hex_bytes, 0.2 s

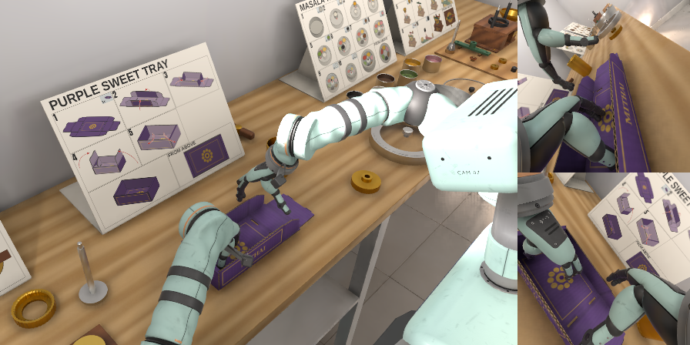R 40 703 737, 17 98 -14, -80 22 56, 81, tips 13 -21 97, 18 97 99, 3 99 100. L -31 770 655, -5 100 2, -27 1 -96, 68, tips 12 2 105, 17 -80 106, 3 -78 105. Base. Camera 784, 3 64 77, 100 -4 0

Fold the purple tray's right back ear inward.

7958337EC7F47A464A00080081D81B8008088078007F681780080080080080080057A7FD8218007FC7F28017FD7E980B800800800
